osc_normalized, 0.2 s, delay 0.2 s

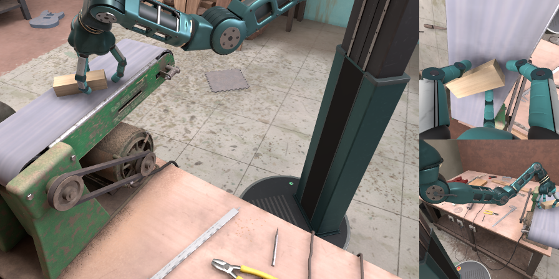R 688 43 354, 15 -15 -98, -54 81 -20, 72, tips 0 -45 152, 38 22 152, -39 22 152. Camera 563 789 787, -16 -72 -67, -98 21 0

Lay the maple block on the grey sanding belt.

[0.000, 0.000, 0.109, 0.000, 0.000, 0.000, -0.09, 0.000, -0.007, 0.000, 0.006, 0.004, 0.000, -0.007, 0.007, 0.000]
